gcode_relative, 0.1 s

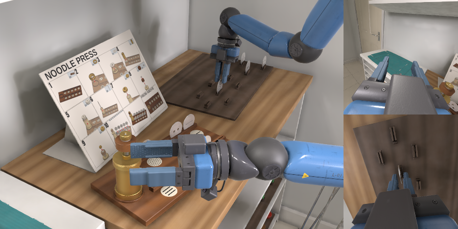R 434 -482 66, 6 20 -98, 96 -28 0, 18. L 532 336 269, 97 25 0, 25 -97 -1, 63. Base. Camera 384 842 670, 15 -85 -50, -98 -18 1

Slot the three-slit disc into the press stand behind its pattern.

T1 G91 G1 X-0.4 Y-0.3 Z-0.6 A0.0 B0.0 C0.0 S0.0
